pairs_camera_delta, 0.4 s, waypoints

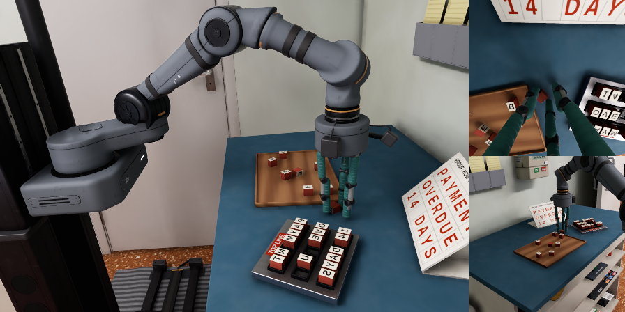R 225 108 717, 9 91 41, 44 33 -84, 34. Base. Camera 424, -9 -91 -39

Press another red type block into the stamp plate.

position x=+0 y=+1 z=+0 grip=-34 | base forward=+0 left=+0 turn_left=+0.0
